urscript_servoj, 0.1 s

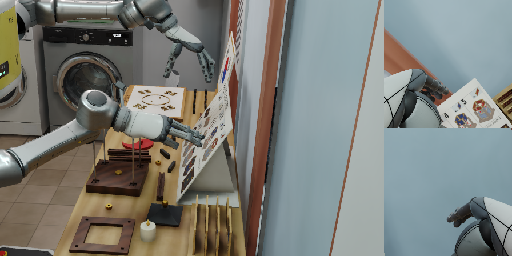R joints 27 58 -40 122 -2 -59 122, 682 -258 289, 62 49 -61, 75 -60 28, 104, tips 9 -10 133, 26 112 135, 7 113 135, -11 43 71. L joints 85 31 -63 103 54 -96 83, 674 -30 380, 0 0 -100, -100 0 0, 104, tips 9 10 133, 25 -112 135, 7 -113 135, -11 -113 131. Torso joints 761. Base. Camera 775 -1409 842, -5 91 -41, 100 8 4
servoj([0.4788, 1.0199, -0.6995, 2.1333, -0.0345, -1.0243, 2.1375]) # right
rq_move(0) # right
set_thumb([0.009, -0.010, 0.133]) # right
set_index([0.026, 0.112, 0.135]) # right
set_middle([0.007, 0.113, 0.135]) # right
set_ring([-0.011, 0.043, 0.071]) # right
servoj([1.4839, 0.5488, -1.0923, 1.7993, 0.9508, -1.6837, 1.4455]) # left
rq_move(0) # left
set_thumb([0.009, 0.010, 0.133]) # left
set_index([0.025, -0.112, 0.135]) # left
set_middle([0.007, -0.113, 0.135]) # left
set_ring([-0.011, -0.113, 0.131]) # left
set_torso([0.761])
set_base([0.000, 0.000, 0.0000])

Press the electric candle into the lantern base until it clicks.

servoj([0.5323, 0.9568, -0.7183, 2.1529, 0.0826, -1.2739, 1.9686]) # right
set_ring([-0.011, 0.043, 0.072]) # right
servoj([1.4842, 0.5491, -1.0916, 1.7994, 0.9517, -1.6839, 1.4454]) # left
set_base([0.000, 0.000, -0.0002])
